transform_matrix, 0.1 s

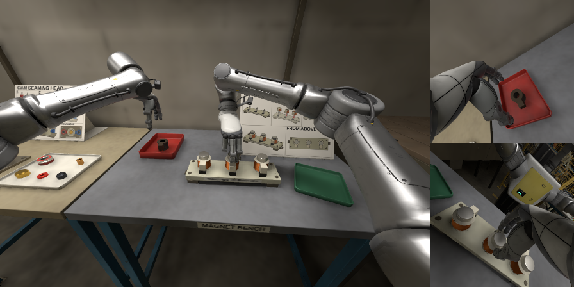R 577 -172 98, 0 0 -100, -99 16 0, 46, tips 13 19 134, 26 81 135, 7 82 135, -11 43 72. L 796 110 160, 0 0 -100, -99 14 0, 89, tips 10 2 134, 26 -104 135, 7 -104 135, -11 -44 71. Camera 146 -18 390, 86 -18 -48, -20 -98 0
right matrix: -0.160 -0.987 0.002 0.577 -0.987 0.160 0.003 -0.172 -0.003 -0.001 -1.000 0.098; gripper: 0.046; thumb: 0.013 0.019 0.134; index: 0.026 0.081 0.135; middle: 0.007 0.082 0.135; ring: -0.011 0.043 0.072
left matrix: -0.143 -0.990 0.002 0.796 -0.990 0.143 -0.001 0.110 0.001 -0.002 -1.000 0.160; gripper: 0.089; thumb: 0.010 0.002 0.134; index: 0.026 -0.104 0.135; middle: 0.007 -0.104 0.135; ring: -0.011 -0.044 0.071

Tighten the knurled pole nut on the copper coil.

right matrix: -0.160 -0.987 -0.001 0.577 -0.987 0.160 -0.005 -0.172 0.005 0.000 -1.000 0.098; gripper: 0.045; thumb: 0.014 0.021 0.134; index: 0.026 0.080 0.135; middle: 0.007 0.081 0.135
left matrix: -0.143 -0.990 0.002 0.796 -0.990 0.143 0.000 0.110 0.000 -0.002 -1.000 0.160; thumb: 0.010 0.001 0.134
